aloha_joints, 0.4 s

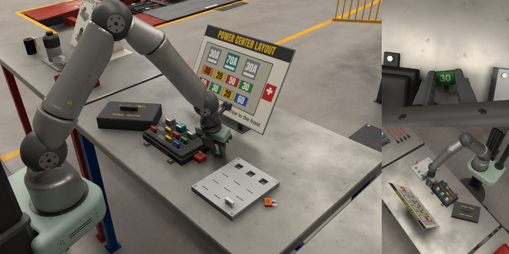R joints 22 33 -11 114 35 24 -60, 498 -244 14, 26 -1 -96, -3 -100 0, 28. Torso joints 521. Base. Camera -341 -796 767, 66 52 -54, 59 -80 -5
[0.392, 0.583, -0.188, 1.986, 0.609, 0.412, -1.052, 0.26, 0.521, 0.000, 0.000, 0.000]

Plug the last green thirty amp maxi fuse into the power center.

[0.364, 0.560, -0.219, 1.979, 0.579, 0.445, -1.025, 0.01, 0.521, 0.000, 0.000, 0.000]
